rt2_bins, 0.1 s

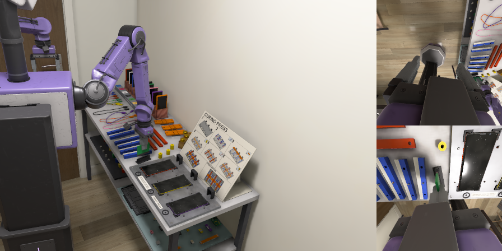R 220 -468 74, 0 0 -100, -93 -36 0, 4. L 514 -46 374, 0 0 -100, 0 -100 0, 94. Base. Camera -1060 -197 923, 82 -32 -48, -32 -94 9

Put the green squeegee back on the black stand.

0 128 128 128 128 128 128 255 128 128 128 128 128 128 0 128 128 128
